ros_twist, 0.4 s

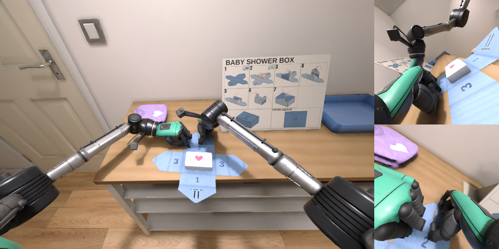R 609 97 -1, -10 12 -99, 98 17 -8, 29, tips 16 17 107, 16 79 108, 6 43 75, -10 40 66, -21 39 59. L 544 134 10, 9 -59 -80, -12 79 -60, 0, tips 21 -44 81, 17 -47 124, 6 -44 75, -10 -40 66, -23 -39 60. Base. Camera 167 22 470, 72 21 -66, 24 -97 -4

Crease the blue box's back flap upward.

right_twist: {linear: {x: 0.020, y: 0.002, z: 0.001}, angular: {x: 0.00, y: 0.00, z: 0.00}}
right_gripper: {position: 0.028}
right_thumb: {thumb_x: 0.000, thumb_y: 0.000, thumb_z: 0.000}
right_index: {index_x: 0.000, index_y: -0.002, index_z: 0.000}
right_middle: {middle_x: 0.000, middle_y: 0.000, middle_z: 0.000}
right_ring: {ring_x: 0.000, ring_y: 0.000, ring_z: 0.000}
right_little: {little_x: 0.000, little_y: 0.000, little_z: 0.000}
left_twist: {linear: {x: 0.000, y: 0.000, z: 0.000}, angular: {x: 0.00, y: 0.00, z: 0.00}}
left_gripper: {position: 0.000}
left_thumb: {thumb_x: 0.000, thumb_y: 0.000, thumb_z: 0.000}
left_index: {index_x: 0.000, index_y: 0.000, index_z: 0.000}
left_middle: {middle_x: 0.000, middle_y: 0.000, middle_z: 0.000}
left_ring: {ring_x: 0.000, ring_y: 0.000, ring_z: 0.000}
left_little: {little_x: 0.000, little_y: 0.000, little_z: 0.000}
cmd_vel: {linear: {x: 0.000, y: 0.000}, angular: {z: 0.000}}
